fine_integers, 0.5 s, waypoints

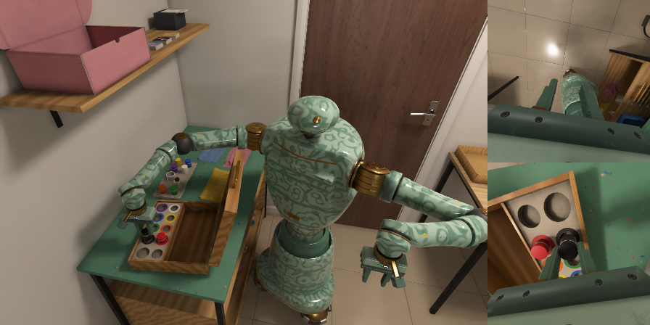R 614 -405 880, -2 -1 -100, 50 -87 0, 31. L 344 369 947, 0 0 -100, 37 -93 0, 41. Base. Camera 944 355 1750, -63 -50 -60, -61 79 -2
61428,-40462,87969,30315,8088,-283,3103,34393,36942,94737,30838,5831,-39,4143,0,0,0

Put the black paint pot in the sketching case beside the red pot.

61403,-40295,86998,30229,8202,-120,0,34390,36940,94741,30839,5830,-38,4143,0,2,1
